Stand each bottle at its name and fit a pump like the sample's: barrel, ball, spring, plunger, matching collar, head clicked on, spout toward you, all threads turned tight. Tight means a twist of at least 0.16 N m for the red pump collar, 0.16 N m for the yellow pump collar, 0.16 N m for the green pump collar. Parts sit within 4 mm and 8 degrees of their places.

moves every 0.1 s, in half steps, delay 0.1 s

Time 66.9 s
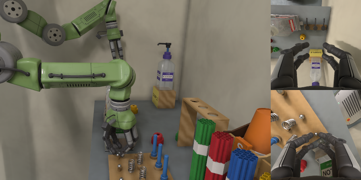C515 R492592401504600507410500544011t518487647i518514646m482513647r482487647e415520379 L478531529521598503485500599036t518526647i518474646m482474646r482526646e407505490

Rt501500500i500495500m500495500
Rt500499500i500501500m500494500r500506500
Ri500501500m500494500r500506500
Rt500504498i500495498m500497498r500504498
R498496501t500510496i500487495m500491494r500510494
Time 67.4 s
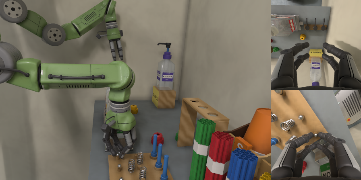C515 R492592401504600507410500544010t518487647i518514647m482507647r482494647e415520379 L478531529521598503485500599036t518526647i518474646m482474646r482526646e407505490

R498478501t500514494i500480491m500484490r500516490
R499454498t500515494i500479491m500482491r500517491
R506424499500504500500t500514494
R516398501500508500500
R526384507501508502500i500479490
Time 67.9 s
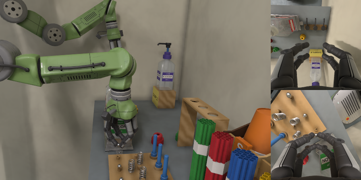C515 R494577401505600507411501546006t518490646i518512647m482506645r482495645e415518379 L478531529521598503485500599036t518526647i518474646m482474646r482526646e407505490

R531384518501510502500
R532392533500510500500
R527402547500510500500
R518416560501510502500
R508428572501512502500
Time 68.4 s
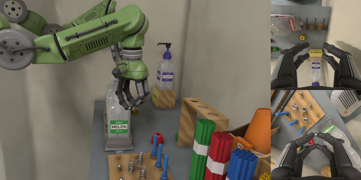C515 R501550411505600507416500554006t518490646i518512647m482506645r482495645e427510384 L478531529521598503485500599036t518526647i518474646m482474646r482526646e407505490

R499440585500512500500
R491448596500512500500
R484458608500512500500
R476466616500514500500
R469478620501514502500
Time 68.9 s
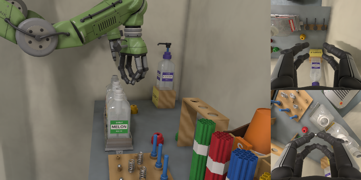C515 R498537438506600506423501564006t518490646i518512647m482506645r482495645e434503396 L478531529521598503485500599036t518526647i518474646m482474646r482526646e407505490

R463486620503512501500
R460496619502510499500
R456504619502510499500
R455514618502508499500
R457522612502506499500
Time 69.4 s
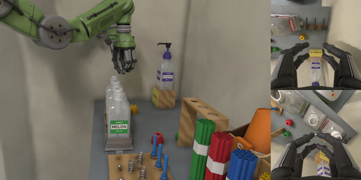C515 R488537471506600505430501571006t518490646i518512647m482506645r482495645e436501413 L478531529521598503485500599036t518526647i518474646m482474646r482526646e407505490

R462526592
R472524565
R484514532
hold
hold
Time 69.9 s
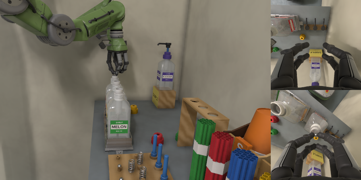C515 R482542487507600505431501572006t518490646i518512647m482506645r482495645e435499422 L478531529521598503485500599036t518526647i518474646m482474646r482526646e407505490

hold
hold
R499500498
Rt500507497i500489495m500491496r500509496
R498500496t500499500i500499500m500499500r500501500
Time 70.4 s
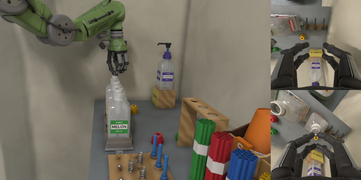C515 R482542486507600505431501572007t518489646i518512647m482506645r482495645e435499421 L478531529521598503485500599036t518526647i518474646m482474646r482526646e407505490

R498500496i500501500m500501500r500499500
Rt500499500i500502500m500501500r500499500
Rt500499499m500502499r500498499
Rt500498500i500502500m500502500r500498500
Rt500492500i500507500m500510500r500489500
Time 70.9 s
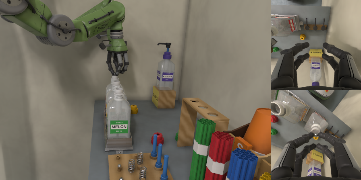C515 R482542486507600505431501572012t518487646i518515647m482508645r482492645e435500421 L478531529521598503485500599036t518526647i518474646m482474646r482526646e407505490

Rt500493500i500506500m500511501r500489501
R498490496
R497476495t500499500r500495501
R500468482502494499500t500498500i500502499m500504500r500496500
R506466462504486498500
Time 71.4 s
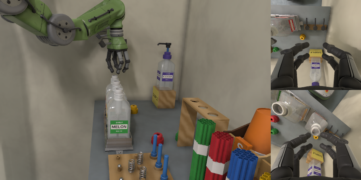C515 R482538485507600506429501571025t518480646i518521647m482519646r482481647e435499421 L478531529521598503485500599036t518526647i518474646m482474646r482526646e407505490

R510470433505470497500r500497500
R514476404506452495500i500501500
R515482386510438493500r500499500e483516415 Le503502501
R518488378513428494500
R519498375513420496500
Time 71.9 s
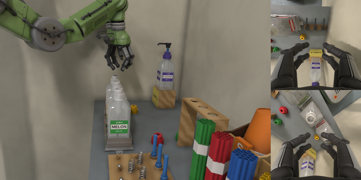C515 R486532461506598518405500532028t518478646i518522646m482522646r482478646e431503402 L478531529521598503485500599036t518526647i518474646m482474646r482526646e407505490

R517508376515418499500
R519514375514422502500
R520522377512426503500
R521534379512436501500
R520546386510448502500
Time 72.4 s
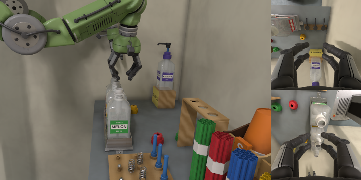C515 R491537429489595530406500466028t518478646i518522646m482522646r482478646e429502385 L478531529521598503485500599036t518526647i518474646m482474646r482526646e407505490

R519556393505466502500
R519566397
R516576405497496499500
R514584411
R514590415
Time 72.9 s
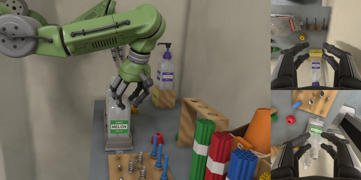C515 R496556402483594531413500451028t518478646i518522646m482522646r482478646e430505378 L478531529521598503485500599036t518526647i518474646m482474646r482526646e407505490

R512594421
R510586433
R508572447
R503546465
R499518485
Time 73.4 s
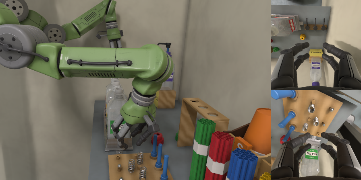C515 R499576386483594530413499451028t518478646i518522646m482522646r482478646e433509374 L478531529521598503485500599036t518526647i518474646m482474646r482526646e407505490

R499502498
hold
hold
hold
hold
hold
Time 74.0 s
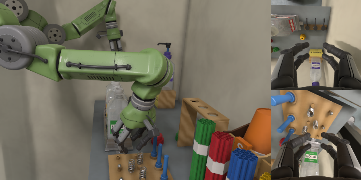C515 R499577386483594530413500452028t518478646i518522646m482522646r482478646e433510374 L478531529521598503485500599036t518526647i518474646m482474646r482526646e407505490

hold
R498520501
R498542501t500502500i500498500m500498500r500502500
R498552501t500508500i500493500m500492500r500508500
R500548500t500504500i500497500m500497500r500503500
R497530499t500504499i500493498m500493498r500507498
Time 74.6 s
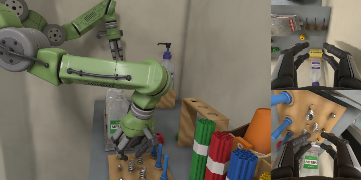C515 R499585386483594530413499451020t518483646i518518646m482518646r482482647e435511374 L478531529521598503485500599036t518526647i518474646m482474646r482526646e407505490

R497510499t500502500i500499500m500499500r500502500
Rt500504501m500497501r500504501
Rt500499500i500502501m500498501
Rm500496500r500504500
Rt500505498i500494498m500495498r500505498
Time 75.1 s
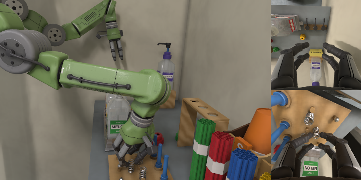C515 R499588386483594530413500452018t518484647i518518646m482514647r482486647e434512374 L478531529521598503485500599036t518526647i518474646m482474646r482526646e407505490

Rt500512496i500486495m500489495r500512494
Rt500499500i500501500m500499500r500501500
R499494498t500502499i500494498m500497499r500503499
R498478501t500507497i500487495m500492497r500508497
R499460503t500513494i500480492m500485492r500516492
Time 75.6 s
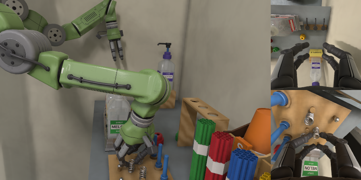C515 R499587386483594530412500452016t518485646i518516646m482508644r482493645e434511374 L478531529521598503485500599036t518526647i518474646m482474646r482526646e407505490

R503438516502504499500i500482493m500486494r500514493
R508422534500510500500t500513495m500487494
R510412557501516502500
R510406575501520502500
R509408587500524500500
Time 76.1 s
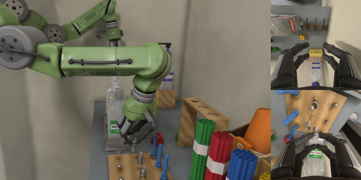C515 R501568396486594531409500460014t518486646i518515646m482506644r482495644e432508377 L478531529521598503485500599036t518526647i518474646m482474646r482526646e407505490

R507414592500528500500
R501422598503530501500
R496426602503532501500
R491430605503532501500
R487434606502534499500
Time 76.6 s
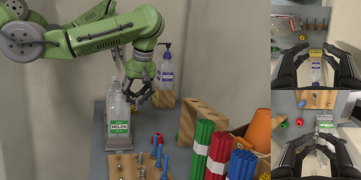C515 R502547422495594533401500486013t518486646i518515646m482506644r482495644e432506384 L478531529521598503485500599036t518526647i518474646m482474646r482526646e407505490

R479444608503534501500
R474450611503534501500
R470454612500534500500
R465460611500532500500
R458466610503530501500
